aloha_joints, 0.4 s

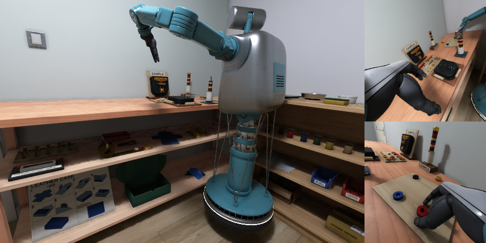R joints 52 75 -59 74 132 -56 -39, 473 -427 847, -19 46 -87, 92 39 0, 26, tips 15 18 125, 15 74 126, 6 44 74. L joints 73 101 -47 97 133 -84 -26, 356 450 1102, -19 -28 -94, -82 58 0, 81, tips 15 1 124, 21 -95 126, 5 -95 125. Torso joints 265. Base. Camera -459 1005 996, 70 -67 -24, -68 -73 5
[1.279, 1.770, -0.824, 1.693, 2.318, -1.472, -0.462, 0.84, 0.015, 0.001, 0.124, 0.021, -0.095, 0.126, 0.005, -0.095, 0.125, 0.903, 1.306, -1.032, 1.287, 2.304, -0.976, -0.677, 0.27, 0.015, 0.018, 0.125, 0.015, 0.074, 0.126, 0.006, 0.044, 0.074, 0.265, 0.000, 0.000, 0.000]

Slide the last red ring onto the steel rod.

[1.279, 1.770, -0.825, 1.693, 2.318, -1.472, -0.462, 0.84, 0.015, 0.001, 0.124, 0.021, -0.096, 0.125, 0.005, -0.095, 0.125, 0.897, 1.302, -1.032, 1.281, 2.306, -0.972, -0.685, 0.15, 0.015, 0.025, 0.125, 0.015, 0.064, 0.126, 0.006, 0.044, 0.074, 0.265, 0.000, 0.000, 0.000]
